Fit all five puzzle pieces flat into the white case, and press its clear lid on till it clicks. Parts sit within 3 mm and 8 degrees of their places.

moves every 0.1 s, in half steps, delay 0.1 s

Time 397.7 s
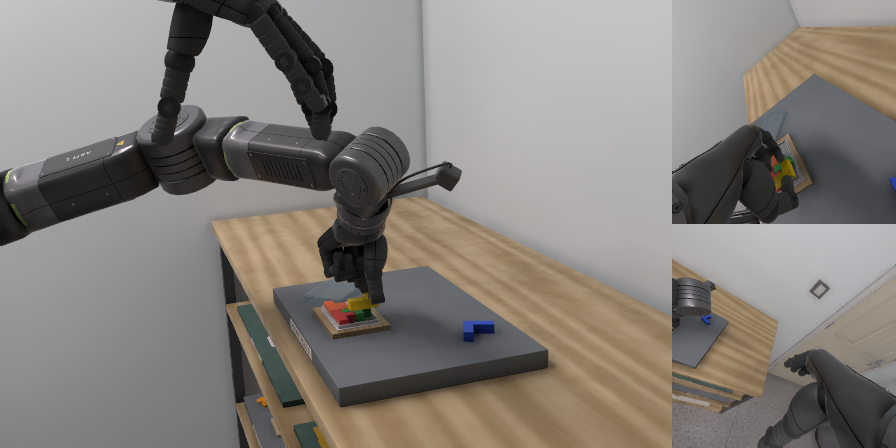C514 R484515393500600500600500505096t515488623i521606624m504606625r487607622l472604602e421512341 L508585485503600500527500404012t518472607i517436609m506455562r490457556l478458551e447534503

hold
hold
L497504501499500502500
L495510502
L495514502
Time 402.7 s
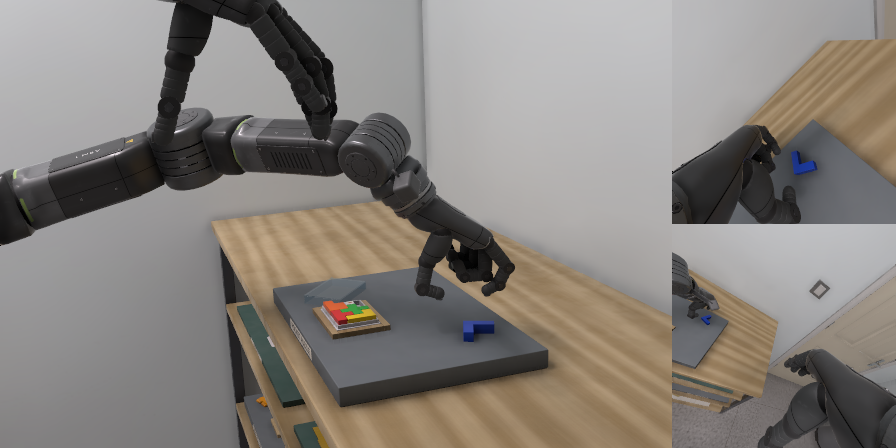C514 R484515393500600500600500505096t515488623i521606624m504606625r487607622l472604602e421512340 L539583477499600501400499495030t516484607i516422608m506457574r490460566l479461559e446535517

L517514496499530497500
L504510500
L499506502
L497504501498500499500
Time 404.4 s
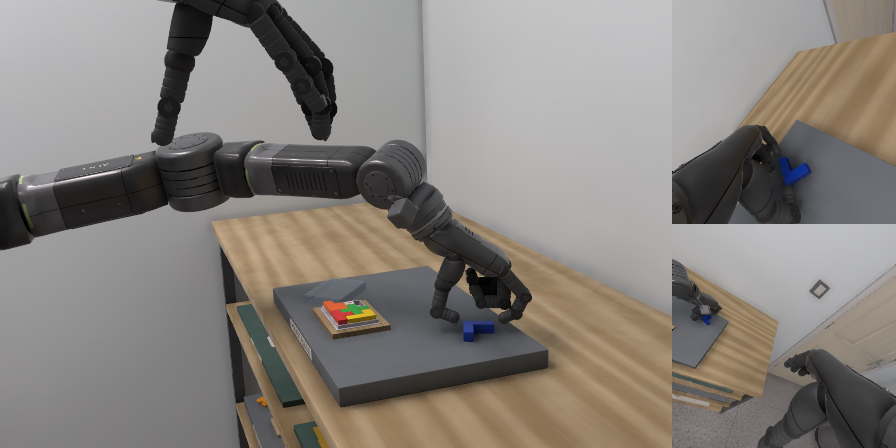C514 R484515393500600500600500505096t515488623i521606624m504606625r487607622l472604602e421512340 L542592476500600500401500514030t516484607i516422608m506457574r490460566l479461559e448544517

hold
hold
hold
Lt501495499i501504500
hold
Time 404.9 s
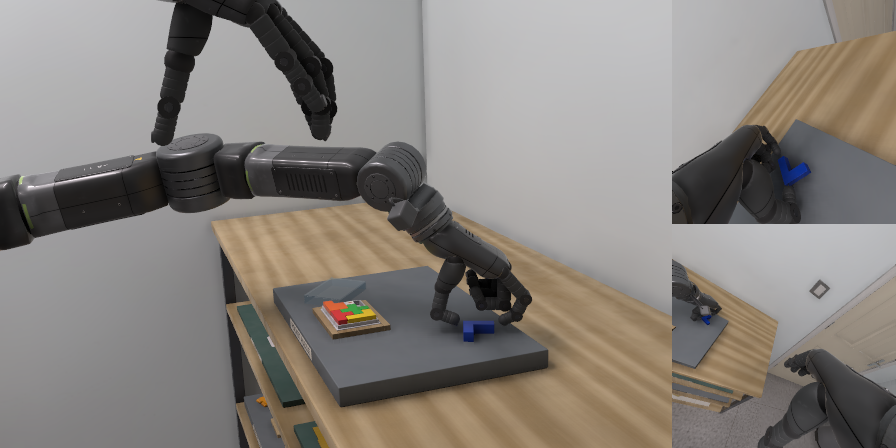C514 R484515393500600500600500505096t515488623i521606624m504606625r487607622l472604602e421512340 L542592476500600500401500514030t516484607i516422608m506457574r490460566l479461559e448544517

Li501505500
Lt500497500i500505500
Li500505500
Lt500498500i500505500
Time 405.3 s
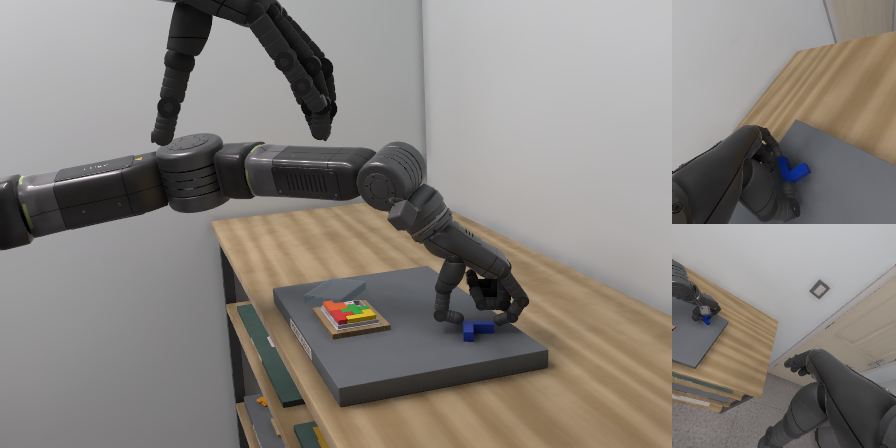C514 R484515393500600500600500505096t515488623i521606624m504606625r487607622l472604602e421512340 L542592476500600500401500515021t516479606i517429608m506457574r490460566l479461559e448544517

Lt500502500i500501500
Lt500499499i500503498m500500499r500500499l500500499
Lt500495498i501506497m500500497r500500497l500500497
Lt500493498i501507497l501500497
Lm500500497r500500497l501499497
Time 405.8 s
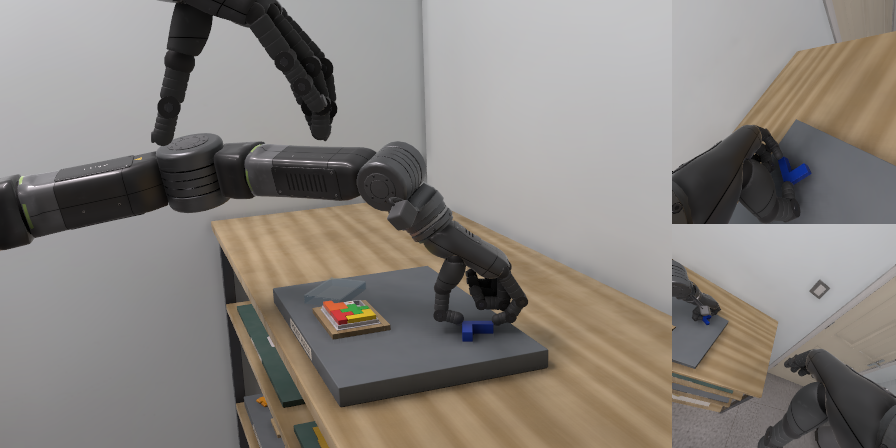C514 R484515393500600500600500505096t515488623i521606624m504606625r487607622l472604602e421512340 L542592476500600500401500515021t516479606i517430608m506457573r490460564l479461558e448544517

Lt501493498i502509497m500500497r500500497l501499497
Lm500500497
Lm500500497r500500497l500500498
hold
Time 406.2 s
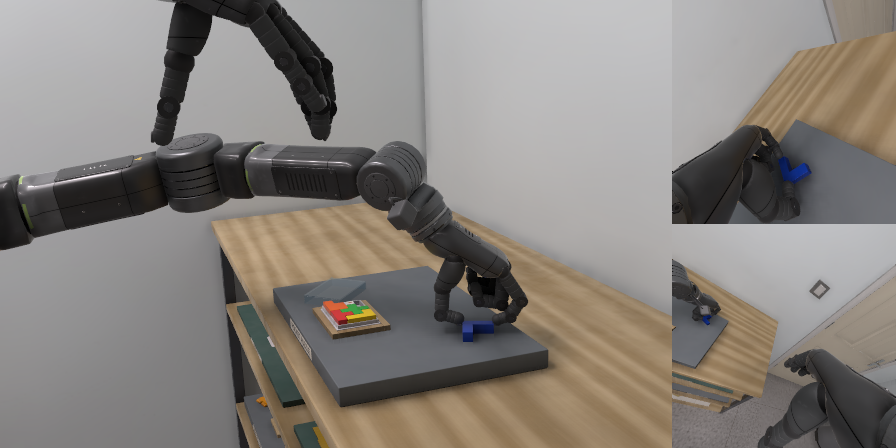C514 R484515393500600500600500505096t515488623i521606624m504606625r487607622l472604602e421512340 L542592476500600500401500514020t517479607i518430608m506457569r491460561l479460554e448544517

Lm500500497r499499497l500499498
L497492501
L495482502m500500497
L485470507500510500500m500499498r500499499l500499499
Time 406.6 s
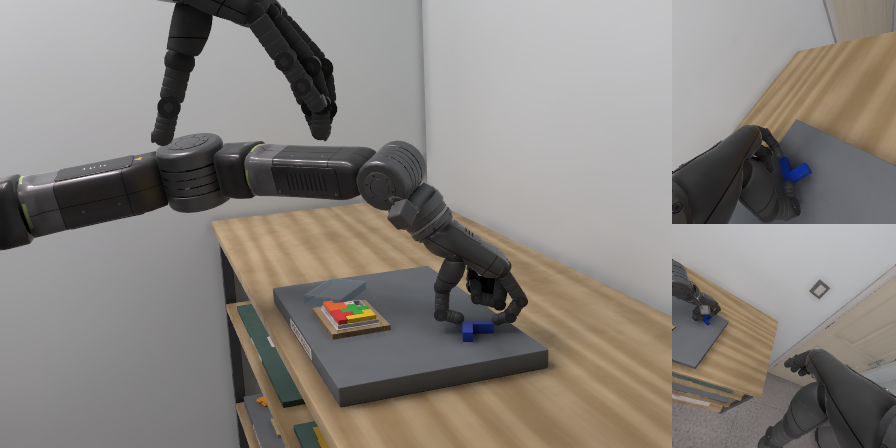C514 R484515393500600500600500505096t515488623i521606624m504606625r487607622l472604602e421512341 L542592476500600500401500515020t517479607i518430608m506456565r490459557l479459552e448544517

L468462518498524499500
L439460537497550501500e472490592
L412462552497574501500m500499499r500499499e463500614
L395474563497592503500e451518618
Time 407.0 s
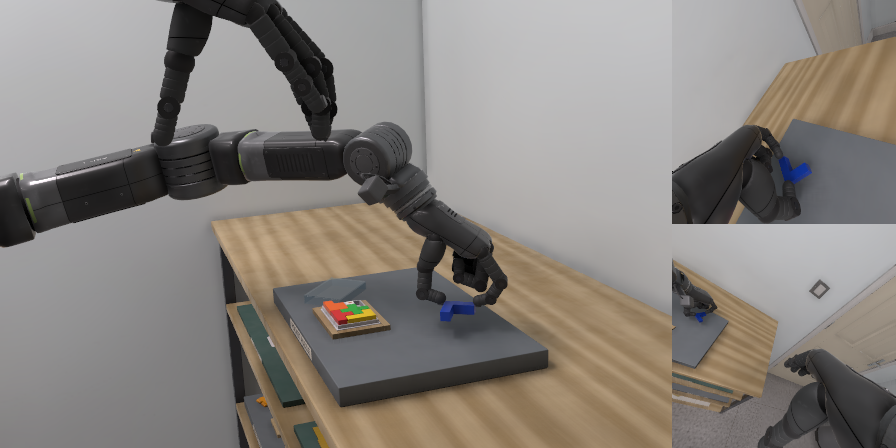C514 R484515393500600500600500505096t515488623i521606624m504606625r487607622l472604602e421512340 L535585480499600500407500535021t517479607i518430608m506456563r490458557l478458551e446541526

L389488563497598503500e454534600
L389500563497598503500e462540578
L395506557497590503500e467536558
L418508546497570503500
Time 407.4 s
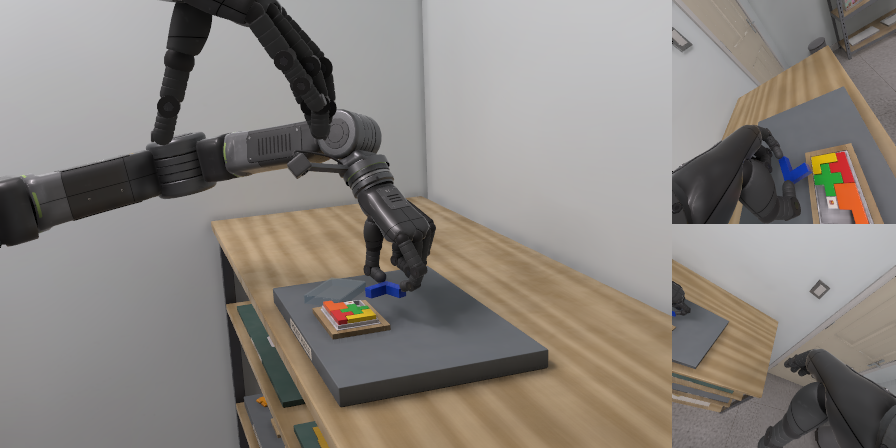C514 R484515393500600500600500505096t515488623i521606624m504606625r487607622l472604602e421512340 L514583492498600499445500584021t517479607i518430608m506455563r490458556l478458551e437546547

L446508529499546504500
L474506514499524504500
L490504505
hold
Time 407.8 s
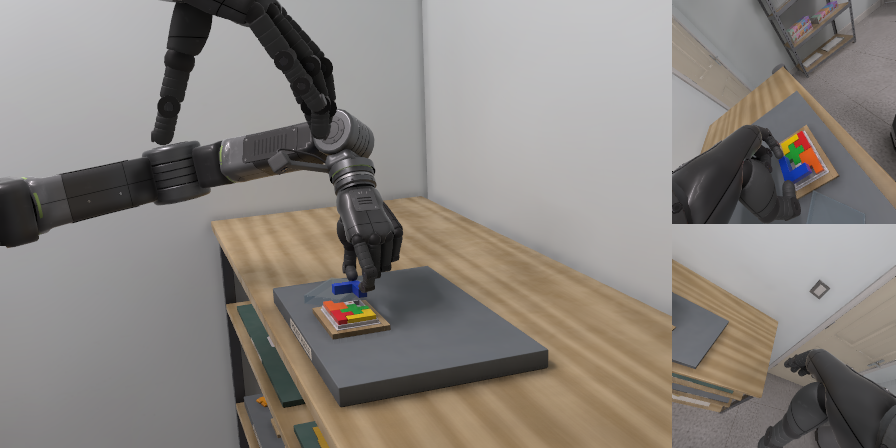C514 R484515393500600500600500505096t515488623i521606624m504606625r487607622l472604602e421512340 L505585497497600499470500595021t517479607i518430608m506455563r490458556l478458551e433550553

L498500499
L498500499502500501500
hold
hold
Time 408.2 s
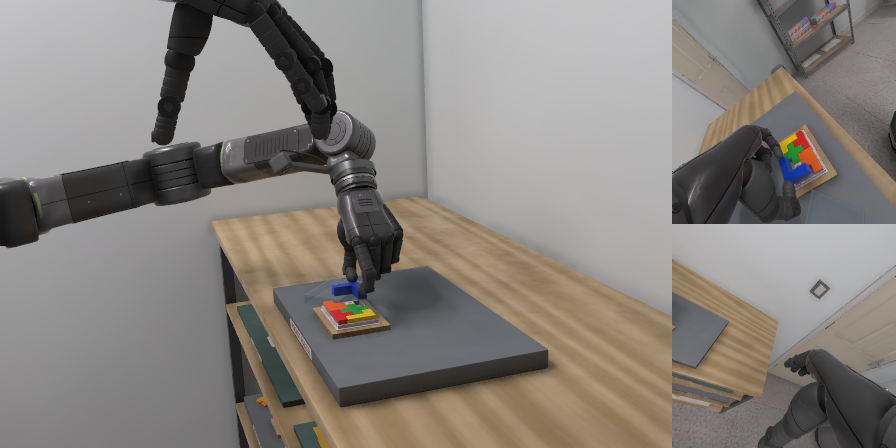C514 R484515393500600500600500505096t515488623i521606624m504606625r487607622l472604602e421512341 L505585497496600499471500596021t517479607i518430608m506455563r490458556l478458551e433550552

hold
L498502499500502500500
L500508500
L500512500
L500510500
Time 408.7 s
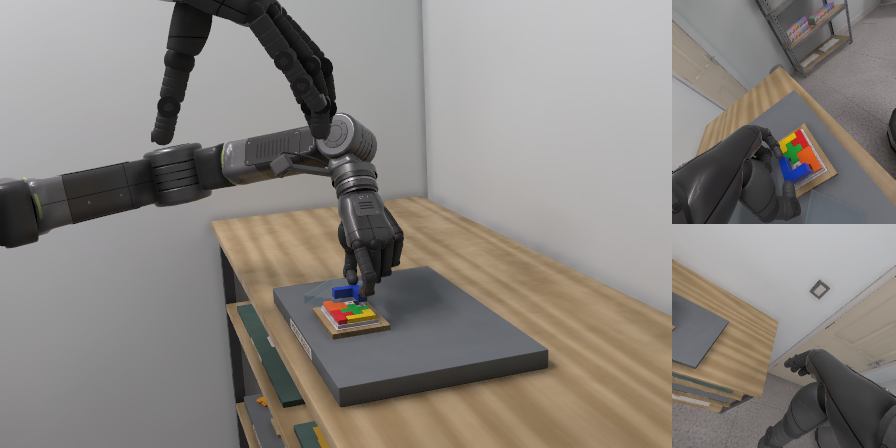C514 R484515393500600500600500505096t515488623i521606624m504606625r487607622l472604602e421512340 L505587497496600499472499596021t517479607i518430608m506455563r490458556l478458551e434550552

L497506497
L493502495
L493500495t499492497r500499500
L496500499
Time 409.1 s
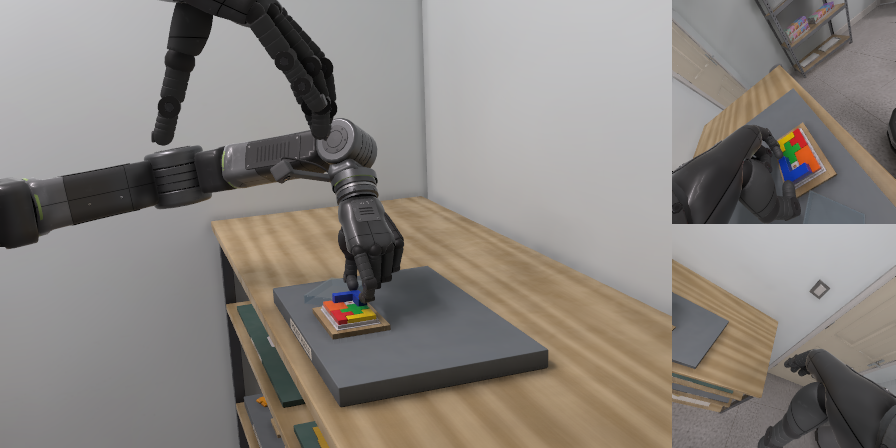C514 R484515393500600500600500505096t515488623i521606624m504606625r487607622l472604602e421512340 L505588497496600499471499596021t517479607i518430608m506455563r490458556l478458551e434551552

L498502499
L498504499
L498506499
L499504502
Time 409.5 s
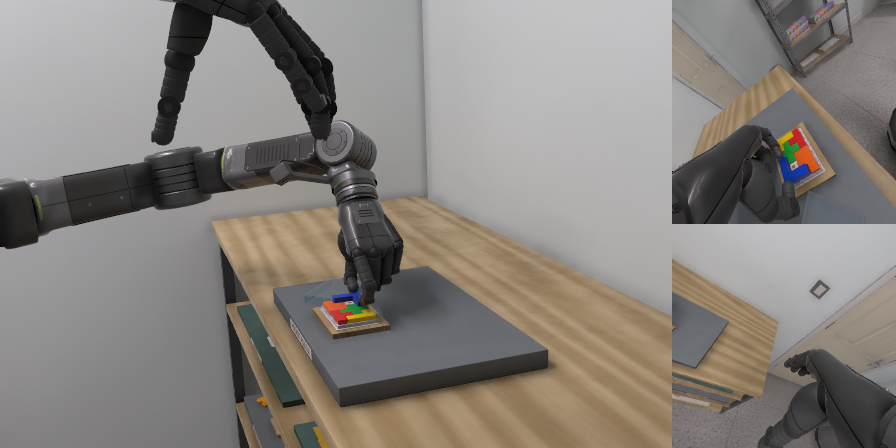C514 R484515393500600500600500505096t515488623i521606624m504606625r487607622l472604602e421512340 L505589496496600499471499596021t516478607i518430608m506455563r490457556l478458551e434552552

hold
L497498501
hold
hold
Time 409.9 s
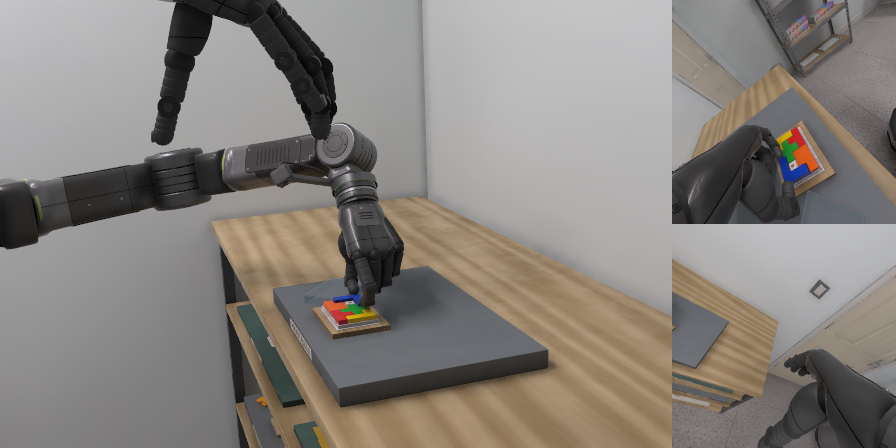C514 R484515393500600500600500505096t515488623i521606624m504606625r487607622l472604602e421512340 L505590497496600499471499596021t516478607i518430608m506455563r490457556l478458551e434552552

hold
Lt500496499i500505499
Lt501500500i500501500
Lt500501500i500499500
Lt499502500i500498500
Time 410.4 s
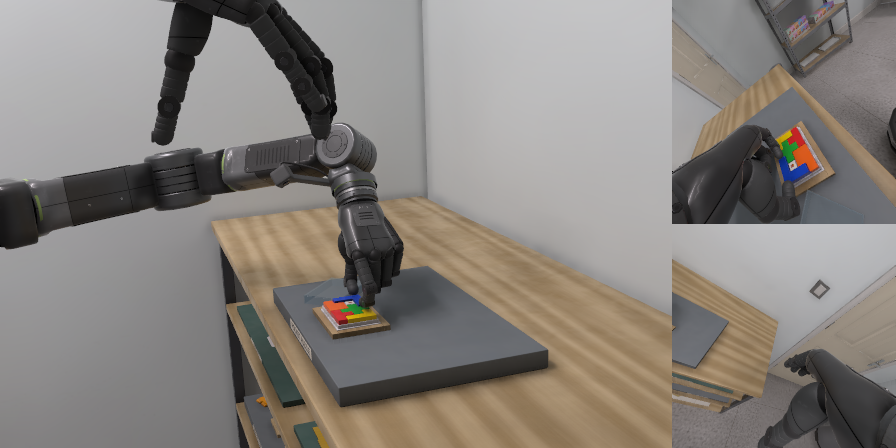C514 R484515393500600500600500505096t515488623i521606624m504606625r487607622l472604602e421512340 L505590497496600499471499596021t517479607i517430608m506455563r490457556l478458551e434552552

Lt499503500i500497500
Li499496500m500501505r500501502l500501501
Li499497499m500502507r500502506l500502505
Lm500501507
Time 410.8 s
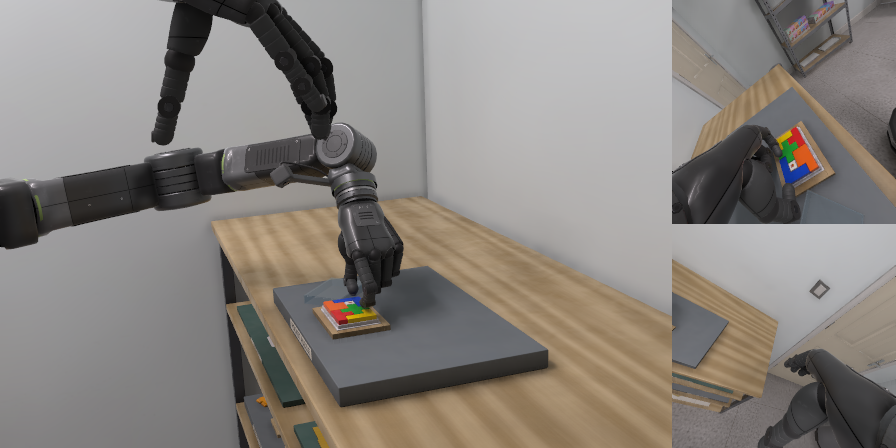C514 R484515393500600500600500505096t515488623i521606624m504606625r487607622l472604602e421512340 L505590497496600499471499596026t516482607i517426608m506456566r490458557l478459552e434552552

Lt500500499m500500505r500501504
L498496499m500500504r500501503l501500503
Lr500501503l501501502
Lm500500502l500500502
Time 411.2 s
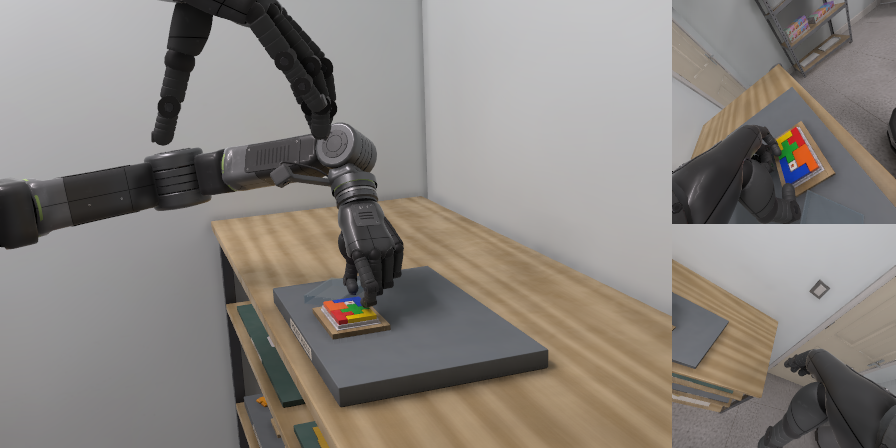C514 R484515393500600500600500505096t515488623i521606624m504606625r487607622l472604602e421512340 L505590497496600499471499596026t516482606i516425607m506456573r490460564l479461557e434552552

Lr500500502l500500502
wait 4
L498498499
hold
hold
L498486499
L497476503500496500500
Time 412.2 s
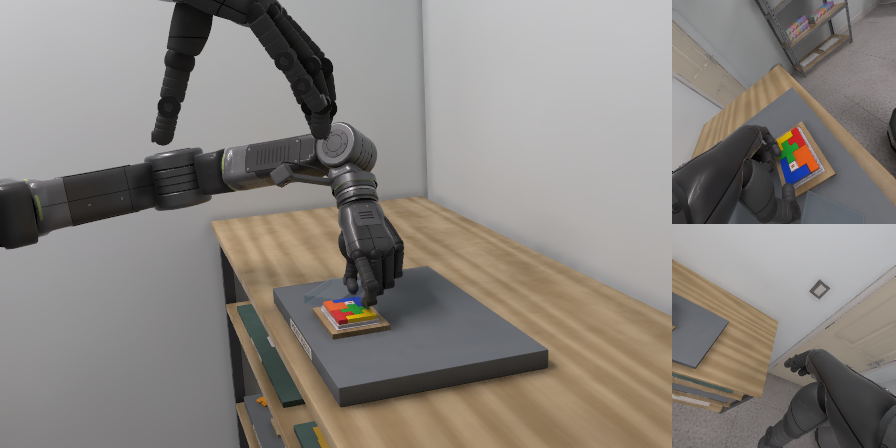C514 R484515393500600500600500505096t515488623i521606624m504606625r487607622l472604602e421512340 L505589497496600499471499596026t516482606i516425607m506456574r490460566l479461560e434552552

L488460519501476498500
L477456543501452498500e448472557
L465462570501422496500e418468582
L457476584501404496500e401474587
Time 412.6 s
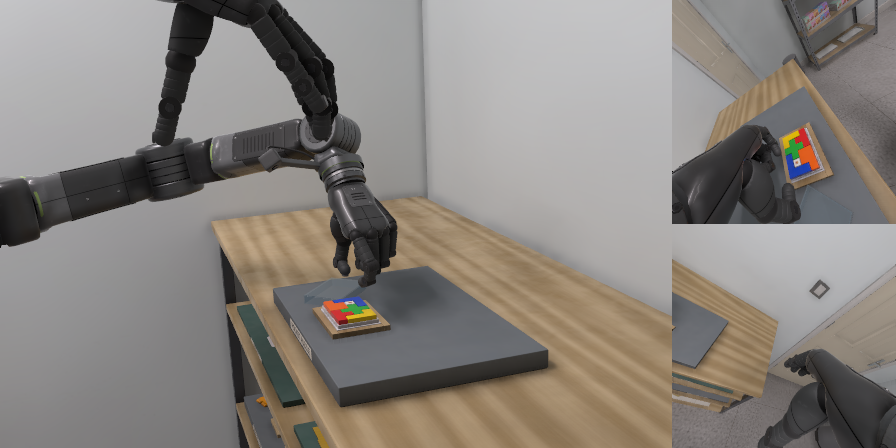C514 R484515393500600500600500505096t515488623i521606624m504606625r487607622l472604602e421512341 L503583501497600499452499588026t516482606i516425607m506456574r490460566l479461560e429549557

L461490580502406494500e409484571
L469502559501426496500e436490544
L484506532501458498500
L493506512502482501500
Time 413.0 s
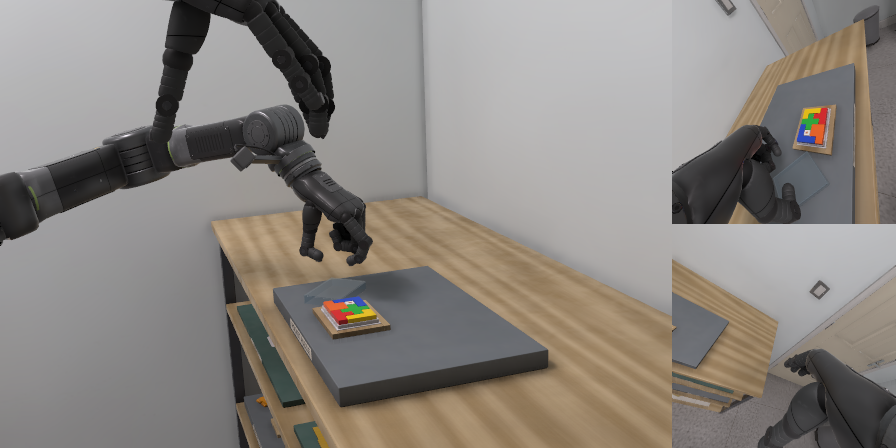C514 R484515394500600500600500505096t515488623i521606624m504606625r487607622l472604602e421512341 L497581516500600500413501549026t516482606i516425607m506456574r490460566l479461560e413545571

hold
hold
hold
hold
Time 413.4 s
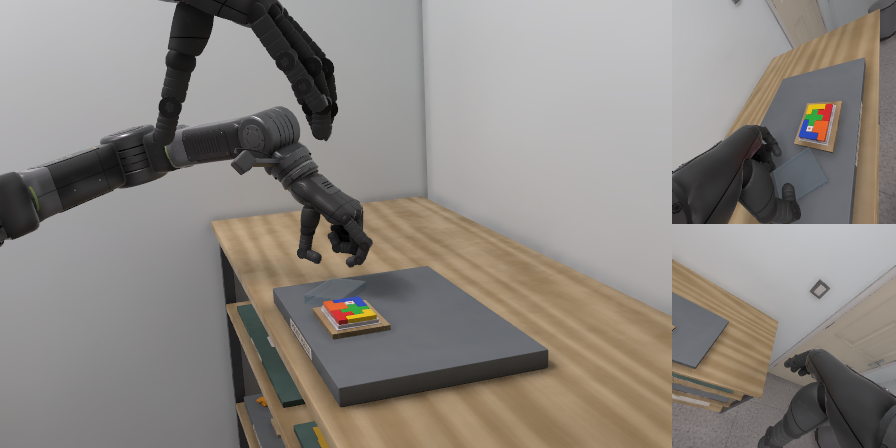C514 R484515393500600500600500505096t515488623i521606624m504606625r487607622l472604602e421512341 L496582516500600500411500546026t516482606i516425607m506456574r490460566l479461560e411545572

Lt501501504i500497506m500500504
Lt503508513i501487515m499495523
Lt500519517i502476516m498472544
Lt497527511i504475508m499448542
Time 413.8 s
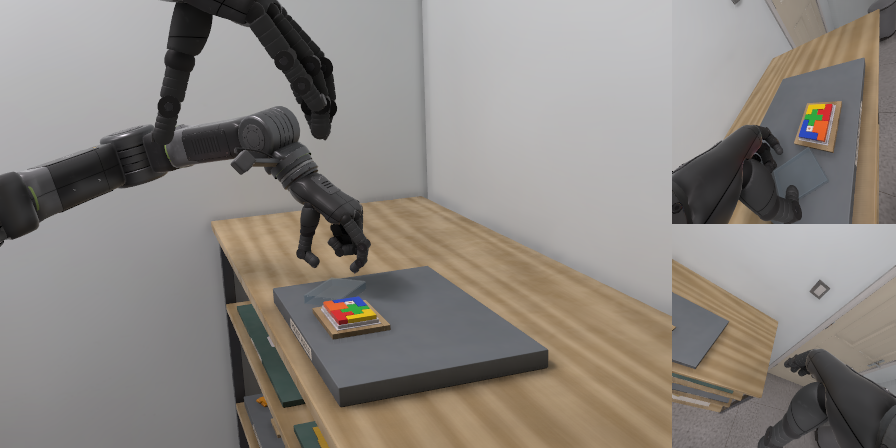C514 R484515394500600500600500505096t515488623i521606624m504606625r487607622l472604602e421512341 L496582516500600500411500546037t518487616i517414620m506455591r490460566l479461560e411545572

Lt498520504i506488502m500446524
Lt499511499i505495499m502468505
Lm502485500
hold
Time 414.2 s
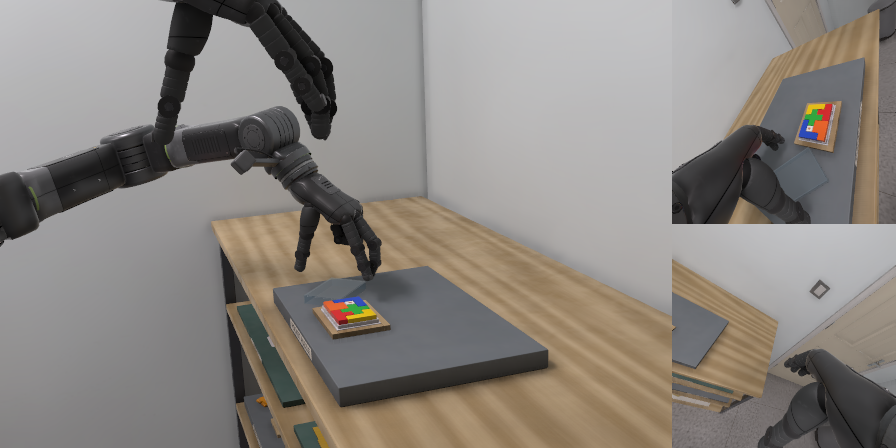C514 R484515394500600500600500505096t515488623i521606624m504606625r487607622l472604602e421512341 L496582516500600500411500546096t516511623i523395625m505398625r490460566l479461560e411545572

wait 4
L498498499
hold
hold
hold
L498502499t499495501i500503501m500501500
L498506499t499489501i500511501m500507500
L498510499t500484501i500516501m500512500
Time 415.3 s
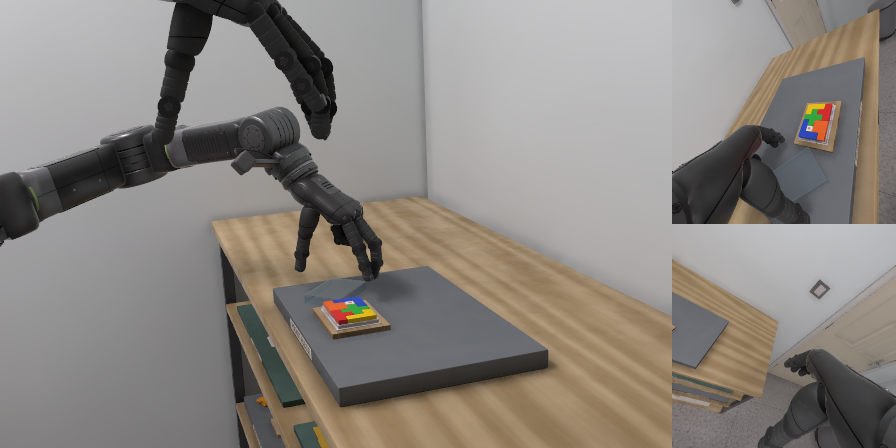C514 R484515393500600500600500505096t515488623i521606624m504606625r487607622l472604602e421512341 L496583516500600500411500546096t515509624i523396625m507394625r490460566l479461560e412545572

L497514501i500513500m500512500
L497518501t500495500i501505500m500511500
L498518499t500498500i500502500m500505500
L496516499m500503500
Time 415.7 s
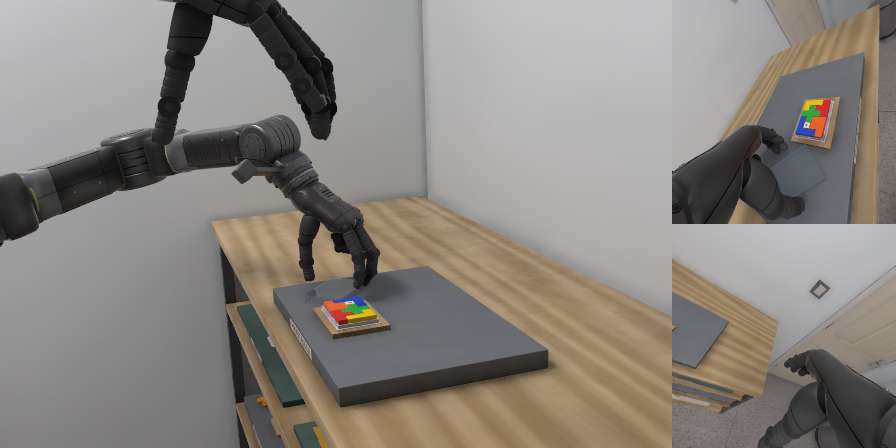C514 R484515394500600500600500505096t515488623i521606624m504606625r487607622l472604602e421512341 L496586517500600500411500546070t515496624i524411625m506410625r490460566l479461560e411546572

L496514499
L498512499
L500506500
L498502499
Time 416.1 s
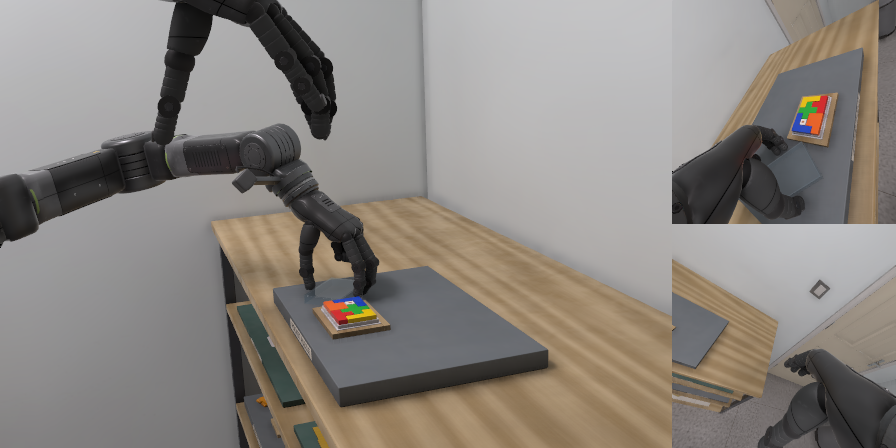C514 R484515394500600500600500505096t515488623i521606624m504606625r487607622l472604602e421512341 L496589516500600500411500546068t515495624i523412625m506411625r490460566l479461560e411547573

hold
Lt500497500i500504500m500503500
Lt500495500i500506500m500505500
Li500506500m500505500
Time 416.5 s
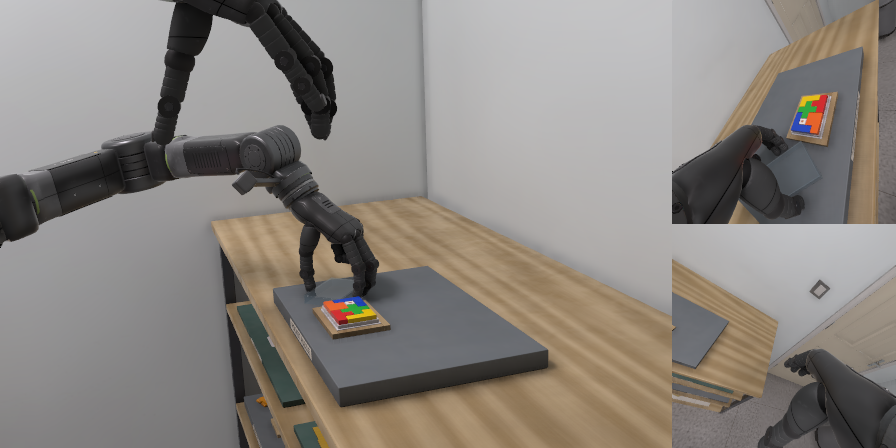C514 R484515394500600500600500505096t515488623i521606624m504606625r487607622l472604602e421512341 L496589516500600500411500546065t515493624i523414625m506413625r490460566l479461560e411548573

Lt500495500i500505500m500505500
Lt500496500i500505500m500505500
Lt500501500i501500500m500505500
Lt500496500i500501500m500501500
Lt500487499i500505500m500504499r500499498l500500498
Lt501479497i499509499m500507498r500500497
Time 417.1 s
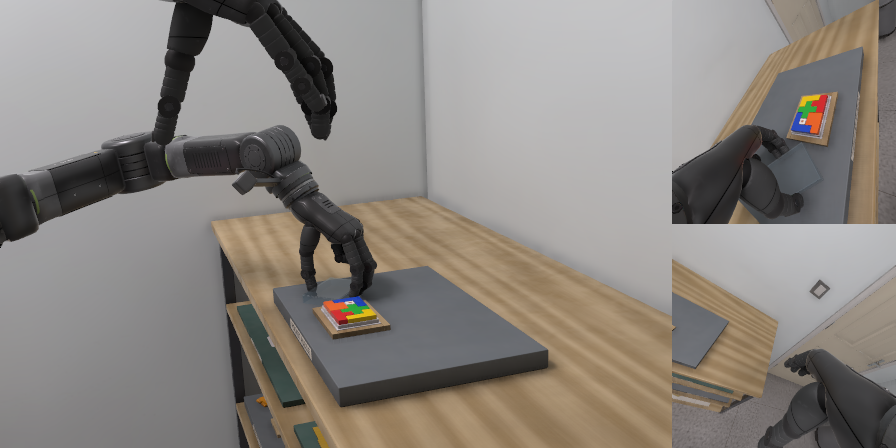C514 R484515394500600500600500505096t515488623i521606624m504606625r487607622l472604602e421512341 L496589516500600500411500546057t515490624i524419625m506419626r490460566l479461560e411548573

Lt501479497i499510499m500509498l501500497
Lt501479497i499512499m500511498r500500497
Lr500500497l501499497
Lr500500497
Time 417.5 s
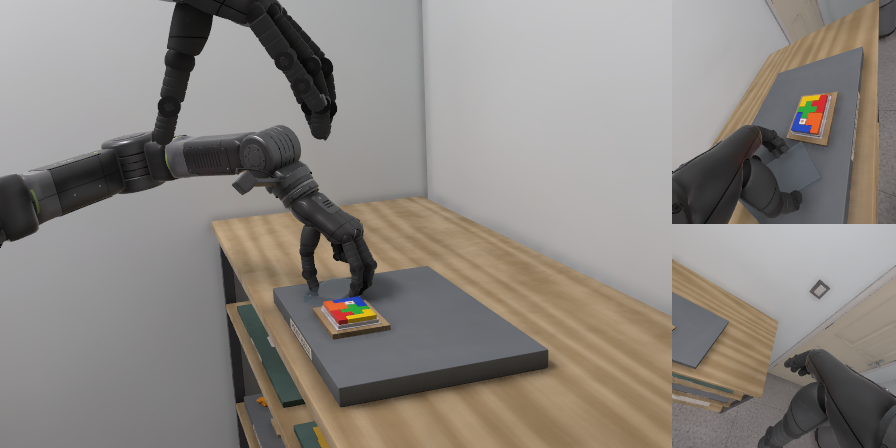C514 R484515394500600500600500505096t515488623i521606624m504606625r487607622l472604602e421512341 L496589516500600500411500546054t515488624i524419625m507419625r491460562l479461556e411548573

Lm499511498r499500497l500500498
Lr499500497l500500498
hold
L498492499r500499498l500499498
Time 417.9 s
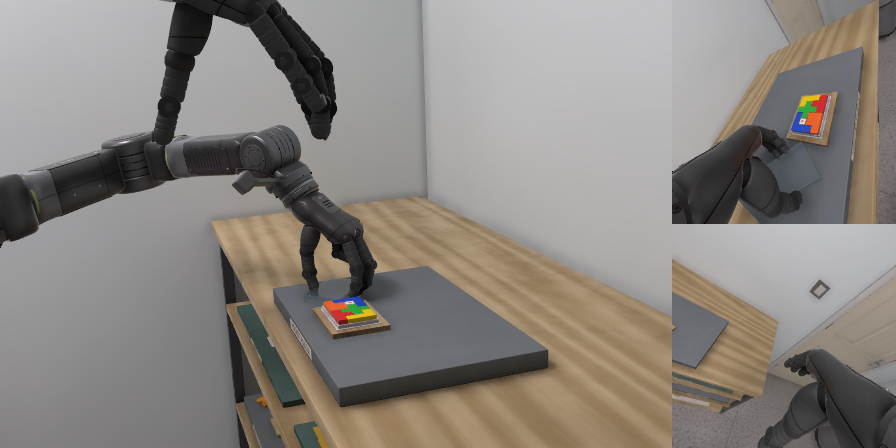C514 R484515394500600500600500505096t515488623i521606624m504606625r487607622l472604602e421512341 L496589516500600500411500546054t515488624i524419625m506419625r490460559l479460553e411548573

L498480499
L501466485498488499500
L506454462495466496500r500499499l500499499
L510456433495444496500
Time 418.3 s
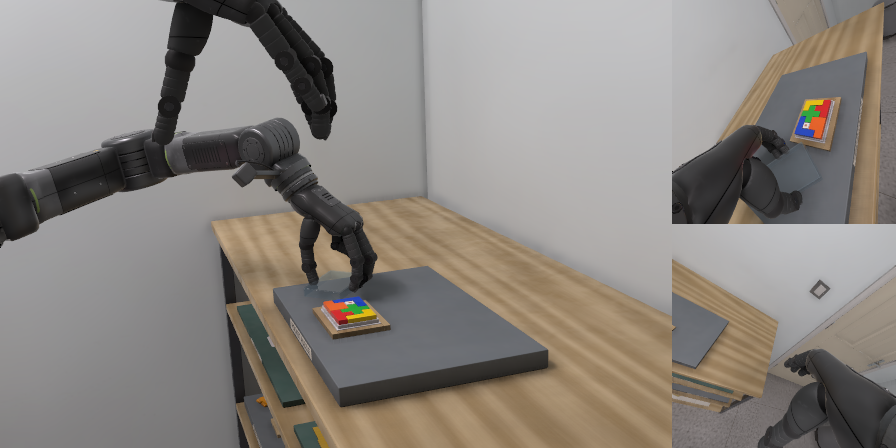C514 R484515394500600500600500505096t515488623i521606624m504606625r487607622l472604602e421512341 L497586515500600499409500542054t515488624i524419625m506419625r490459557l478459552e411547572

L512468412496428494500e563482451
L514484405494420493500r500498499e583500433
L512496411495422492500
L512506423495432492500
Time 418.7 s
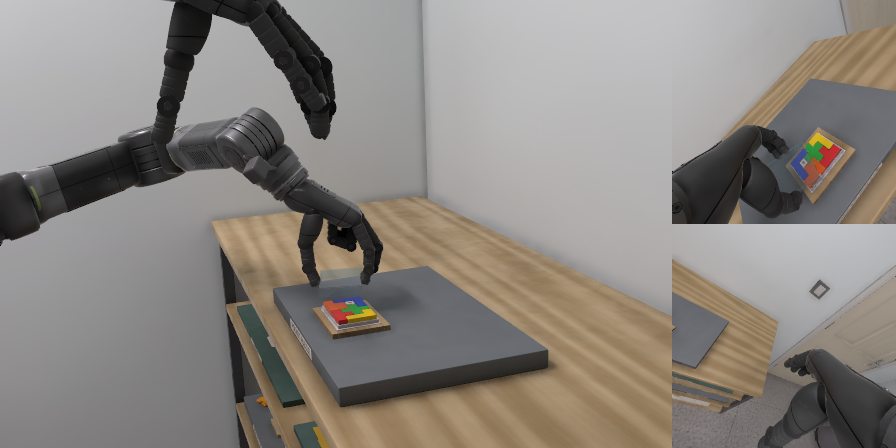C514 R484515393500600500600500505096t515488623i521606624m504606625r487607622l472604602e421512341 L499580499505600497400505496054t515488624i524419625m506419625r490457556l478458551e422543564

L505510453498456495500
L501510479
hold
hold
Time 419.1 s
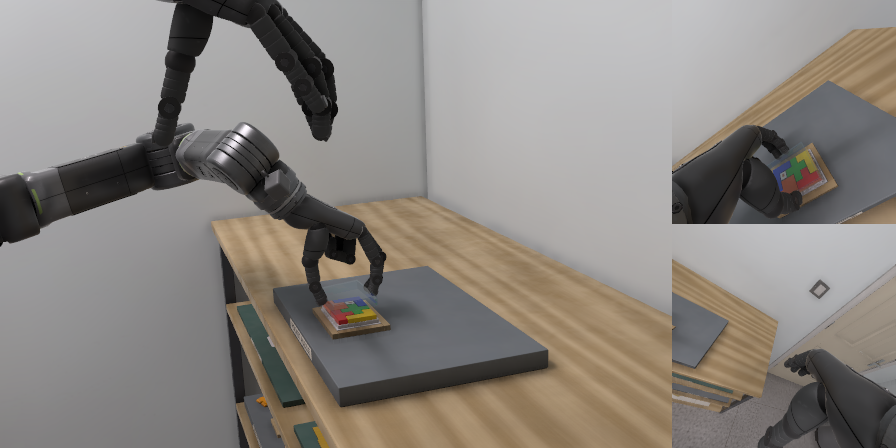C514 R484515393500600500600500505096t515488623i521606624m504606625r487607622l472604602e421512341 L501582491509600497405507470054t515488624i524419625m506419625r490457556l478458551e432543553

L497498501
hold
hold
L497504501
L497510501
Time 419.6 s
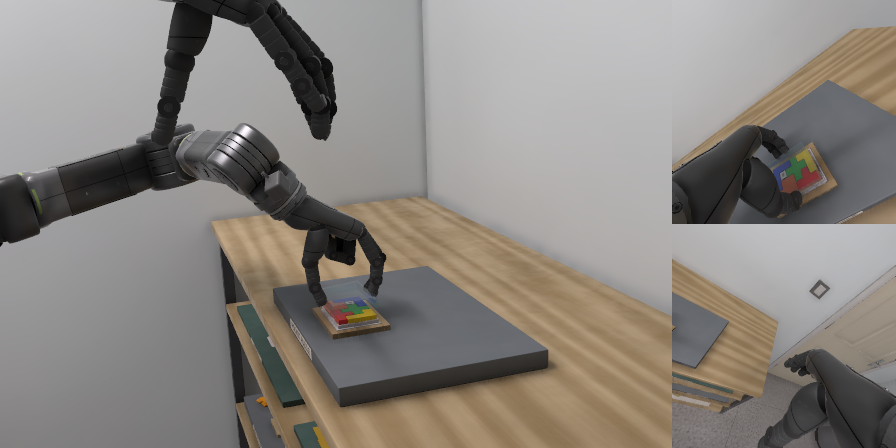C514 R484515393500600500600500505096t515488623i521606624m504606625r487607622l472604602e421512341 L501583491508600497405507471054t515488624i524419625m506419625r490457556l478458551e432543553

L497512501
L497510501
L498508499
L498506499
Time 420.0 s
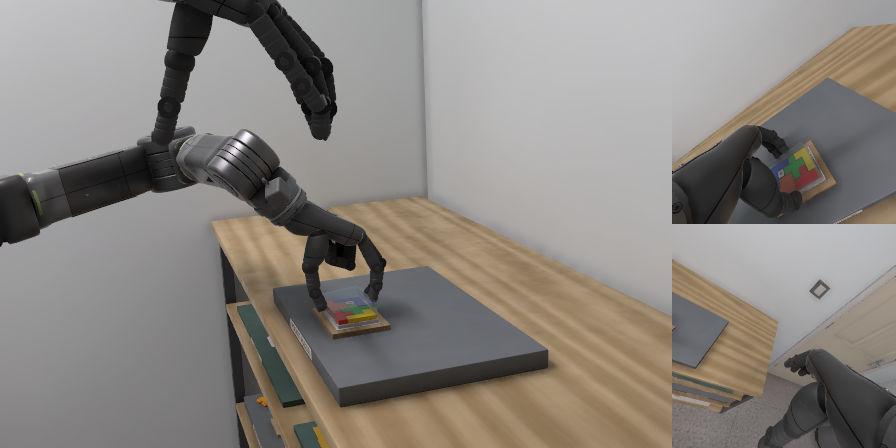C514 R484515393500600500600500505096t515488623i521606624m504606625r487607622l472604602e421512341 L501585491508600497405507471054t515488624i524419625m506419625r490457556l478458551e432544554

L501504498
L503500499
L505498498
L503498497
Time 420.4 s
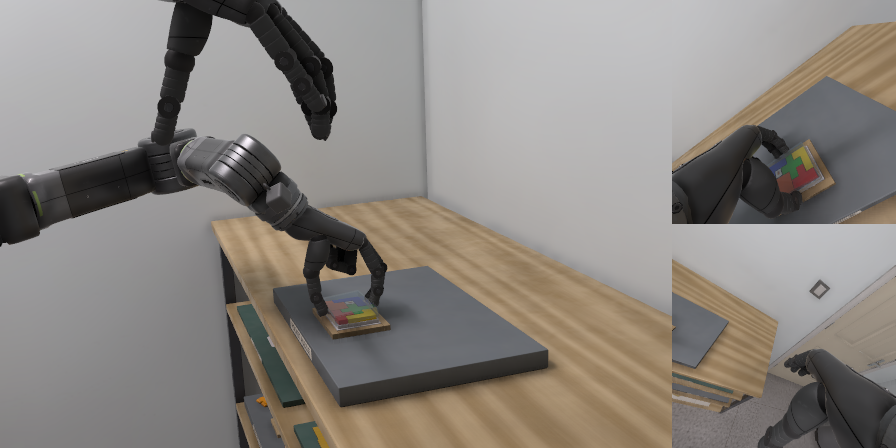C514 R484515393500600500600500505096t515488623i521606624m504606625r487607622l472604602e421512341 L501586491508600497405507471054t515488624i524419625m506419625r490457556l478458551e432545553

L503498497502500505500
L501500498503500510500
L503500499504500512500
L500500500505500510500
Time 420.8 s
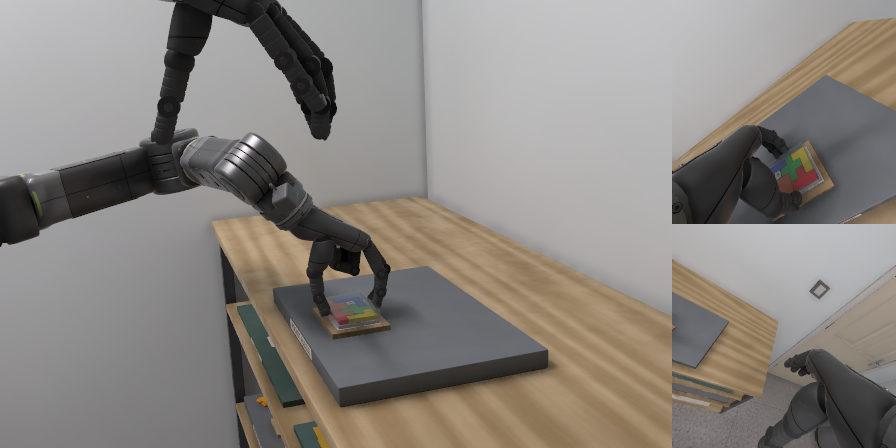C514 R484515393500600500600500505096t515488623i521606624m504606625r487607622l472604602e421512341 L502586490505600498404504471054t515488624i524419625m506419625r490457556l478458551e433545552

L497500501503500508500
L495500502
hold
hold
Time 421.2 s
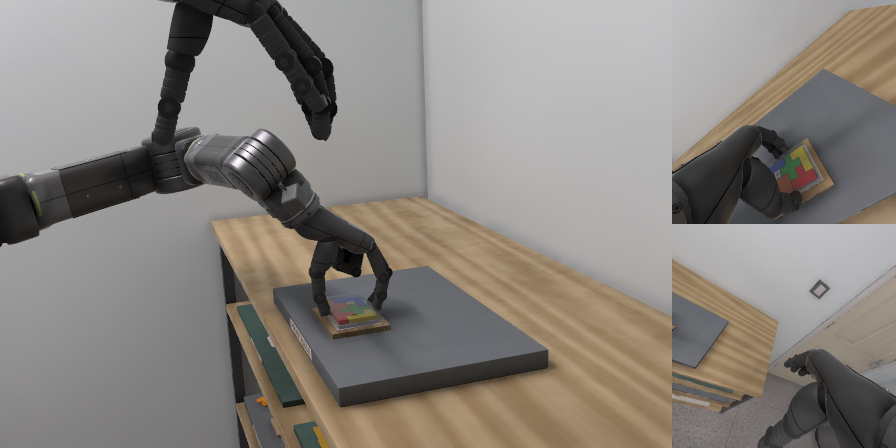C514 R484515393500600500600500505096t515488623i521606624m504606625r487607622l472604602e421512341 L502587490500600500404500471054t515488624i524419625m506419625r490457556l478458551e435544550

hold
L497500501t503474496i499514498m500513497
L497502501t504462490i498520496m500519495r499500501
L497504501t504459489i498521496m500520494
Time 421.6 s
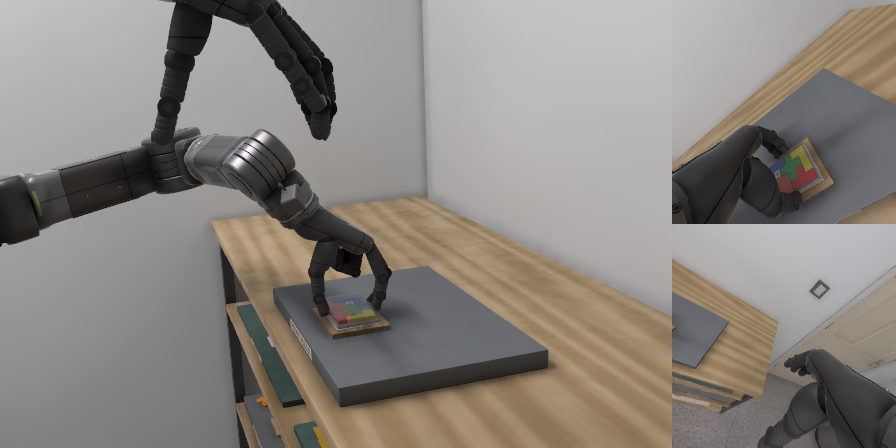C514 R484515393500600500600500505096t515488623i521606624m504606625r487607622l472604602e421512341 L501587490500600500404500471054t515488624i524419625m506419625r490457556l478458551e434544550

L498504499t504458488i498522495m499521494
L498508499i499522496r500500499
L497510501
L497514501
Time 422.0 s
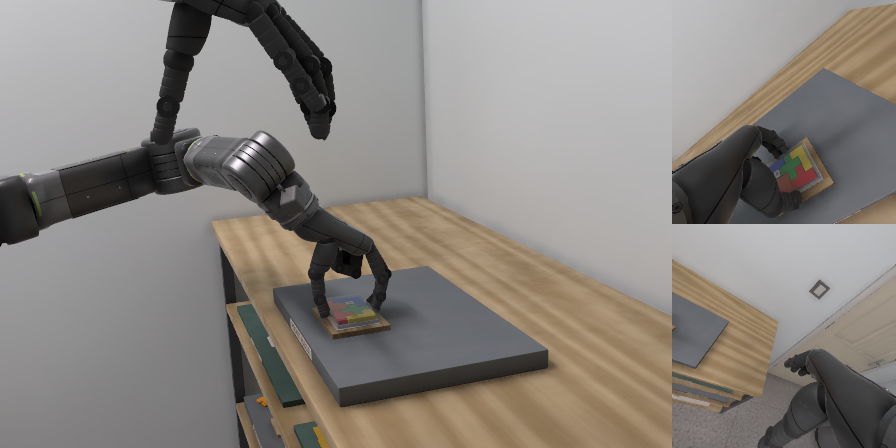C514 R484515393500600500600500505096t515488623i521606624m504606625r487607622l472604602e421512341 L501587490500600500404500471053t515488624i523420625m506420625r489457556l478458551e434545550

L497516501
hold
L497516501
hold
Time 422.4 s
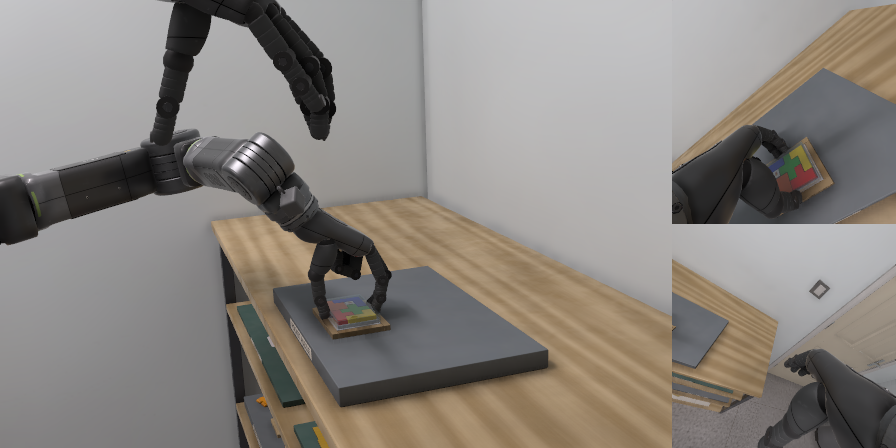C514 R484515393500600500600500505096t515488623i521606624m504606625r487607622l472604602e421512341 L502588490501600500404500471053t515488624i524420625m506420625r490457556l478458551e434545550

hold
L497508501
L497502501
L497496501
L496492500
L496490500
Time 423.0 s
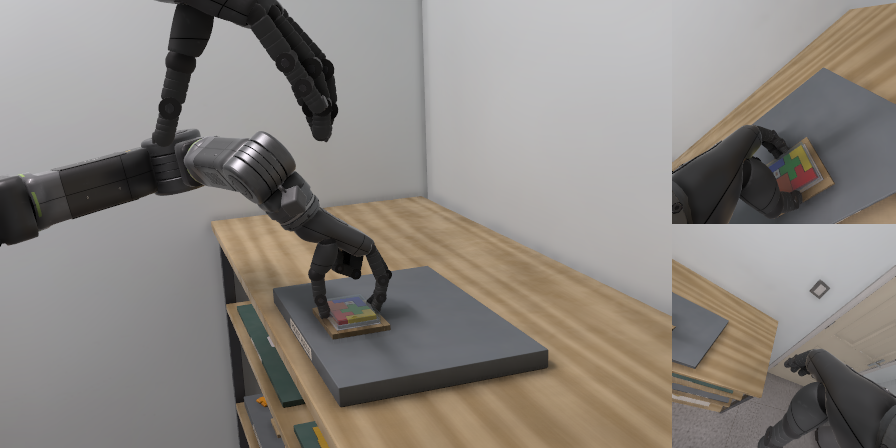C514 R484515393500600500600500505096t515488623i521606624m504606625r487607622l472604602e421512341 L502588490500600500404500471053t515488624i524420625m506420625r490457556l478458551e435545550

hold
L497490501
L498494499
hold
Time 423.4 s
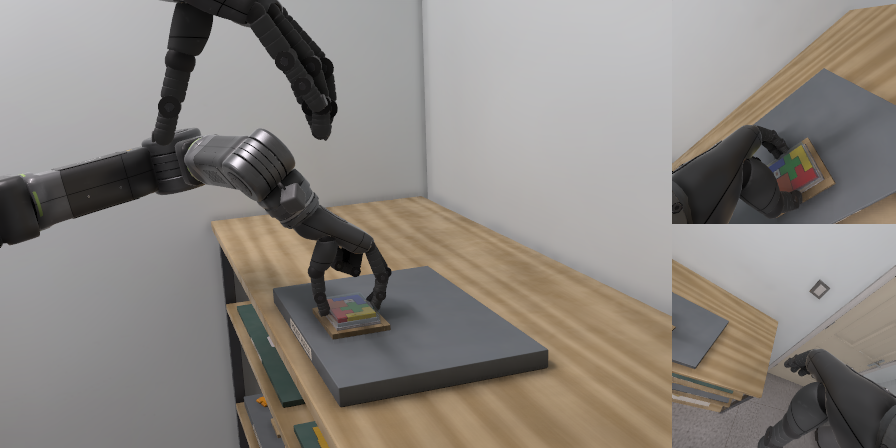C514 R484515393500600500600500505096t515488623i521606624m504606625r487607622l472604602e421512341 L501587491500600500404500471053t515488624i524420625m506420625r490457556l478458551e434545550

hold
hold
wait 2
L497500501t503465492i498518497m500517496
L497502501t502470494i498516498m500515497
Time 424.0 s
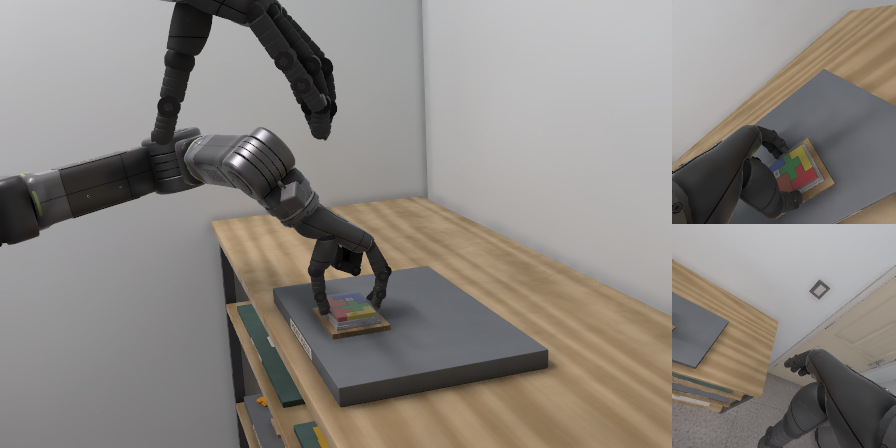C514 R484515393500600500600500505096t515488623i521606624m504606625r487607622l472604602e421512341 L501586490500600500404500471053t515488624i524420625m506420625r490457556l478458551e435544550

L497504501t502474495i498514498m500513497
L497504501t501481498i499510499m500509498
Lt500494500i500504500m500503500
Lt500501500i501500500m500499500
